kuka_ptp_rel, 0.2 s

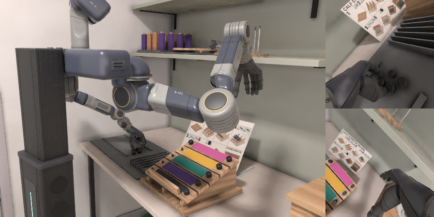R joints 82 91 -45 93 86 -98 10, 429 -426 453, 0 0 -100, 100 0 0, 96, tips 15 -12 123, 21 106 124, 4 106 125, -13 107 122, -28 104 102. L joints 55 72 -114 69 99 -27 -29, 558 267 28, 0 0 -100, -82 57 0, 32, tips 15 -23 124, 23 -70 125, 6 -70 126, -10 -40 66, -22 -39 60. Torso joints 621. Base. Camera -504 -848 604, 74 64 -21, 66 -75 2

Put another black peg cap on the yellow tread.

L: GRIP(21.7)
L: SET_thumb({thumb_x 0.7, thumb_y -5.1, thumb_z 0.0})
L: SET_index({index_x 0.0, index_y 5.0, index_z 0.0})
L: SET_middle({middle_x 0.0, middle_y 6.5, middle_z 0.1})
